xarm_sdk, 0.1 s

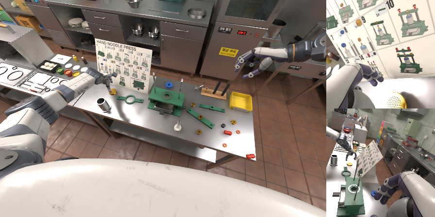R 565 -250 1144, -15 42 -90, 59 76 26, 26, tips 15 26 124, 24 67 125, 7 67 125, -10 40 66, -21 39 60. L 655 475 837, 0 0 -100, -93 -37 0, 74, tips 15 -2 125, 24 -91 126, 6 -91 125, -10 -41 66, -21 -39 60. Base. Head 9 58. Camera 118 11 1502, 52 8 -85, 16 -99 0
right.set_servo_cartesian([564.6, -249.5, 1144.3, 164.0, -21.1, 148.1])
right.set_gripper_position(231)
right.move_thumb(15.3, 26.1, 124.3)
right.move_index(23.9, 67.1, 125.0)
right.move_middle(6.6, 67.3, 125.3)
right.move_ring(-9.7, 39.7, 65.6)
right.move_little(-21.5, 38.6, 59.7)
left.set_servo_cartesian([655.1, 475.0, 836.8, -180.0, -0.1, -68.4])
left.set_gripper_position(654)
left.move_thumb(14.8, -2.3, 124.5)
left.move_index(24.1, -91.2, 125.6)
left.move_middle(6.0, -91.2, 124.9)
left.move_ring(-9.8, -40.6, 65.8)
left.move_little(-21.4, -38.9, 59.7)
base.move(0.0, 0.0, 0.0)
head.move(9.0, 58.0)

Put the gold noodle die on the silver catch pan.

right.set_servo_cartesian([564.8, -249.5, 1144.3, 164.0, -21.1, 148.1])
right.set_gripper_position(235)
right.move_thumb(15.1, 25.7, 124.1)
right.move_index(23.9, 66.9, 124.9)
right.move_middle(6.6, 67.1, 125.2)
right.move_ring(-9.8, 39.7, 65.2)
right.move_little(-21.3, 38.6, 59.7)
left.set_servo_cartesian([654.1, 476.0, 809.8, -179.9, 0.0, -68.4])
left.set_gripper_position(653)
left.move_thumb(14.9, -2.6, 124.5)
left.move_index(24.1, -91.4, 125.6)
left.move_middle(6.0, -91.4, 124.9)
left.move_ring(-9.8, -40.7, 65.9)
left.move_little(-21.6, -38.9, 59.4)
head.move(8.9, 58.0)
